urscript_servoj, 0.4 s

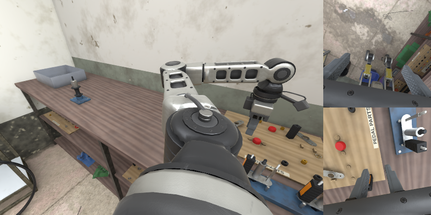R joints 92 69 81 112 86 97 17, -148 -521 145, 0 0 -100, 31 95 0, 34. L joints 137 21 -114 75 -48 98 -132, 452 108 357, 0 0 -100, 0 -100 0, 110. Torso joints 409. Base. Head -74 32. Camera 64 -87 455, 23 -82 -52, -96 -27 0
servoj([1.6022, 1.2016, 1.4122, 1.9540, 1.5094, 1.6843, 0.2978]) # right
rq_move(177) # right
servoj([2.3840, 0.3592, -1.9852, 1.3115, -0.8311, 1.7030, -2.3004]) # left
rq_move(0) # left
set_torso([0.409])
set_base([0.000, 0.000, 0.0000])
set_head([-1.2990, 0.5499])

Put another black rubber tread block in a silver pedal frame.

servoj([1.6167, 1.0549, 1.4754, 1.8357, 1.5317, 1.6170, 0.5740]) # right
rq_move(170) # right
set_base([0.000, 0.000, 0.0004])
set_head([-1.2972, 0.5499])
